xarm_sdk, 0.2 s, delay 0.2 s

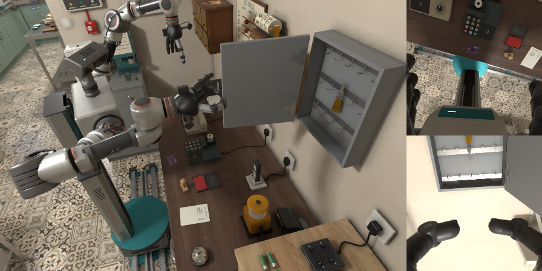R 427 -581 1473, 98 -21 1, 21 98 -1, 30, tips 0 -25 129, 23 103 129, 0 23 130, -23 102 129. L 484 -8 1392, 0 0 -100, 0 -100 0, 126, tips 0 76 145, 23 -74 147, 0 -74 147, -23 -74 147. Base. Camera 130 -1141 1861, 28 71 -65, 90 -43 -8
right.set_servo_cartesian([426.7, -581.3, 1472.7, -48.9, 88.9, -60.8])
right.set_gripper_position(202)
right.move_thumb(0.0, -24.9, 129.3)
right.move_index(23.0, 102.7, 129.1)
right.move_middle(0.0, 22.8, 130.3)
right.move_ring(-23.0, 102.4, 129.2)
left.set_servo_cartesian([484.4, -8.0, 1392.0, 180.0, 0.0, 0.0])
left.set_gripper_position(850)
left.move_thumb(0.0, 75.7, 144.9)
left.move_index(23.0, -74.0, 146.6)
left.move_middle(0.0, -74.0, 146.6)
left.move_ring(-23.0, -74.0, 146.6)
base.move(0.0, 0.0, 0.0)

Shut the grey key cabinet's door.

right.set_servo_cartesian([468.7, -515.0, 1497.0, 78.7, 89.9, 70.9])
right.set_gripper_position(203)
right.move_thumb(0.0, -25.4, 129.2)
right.move_index(23.0, 103.0, 129.3)
right.move_middle(0.0, 22.7, 130.3)
right.move_ring(-23.0, 102.4, 129.1)
left.set_servo_cartesian([484.3, -8.4, 1392.0, 179.9, 0.0, 0.0])
base.move(0.0, -0.2, 0.0)
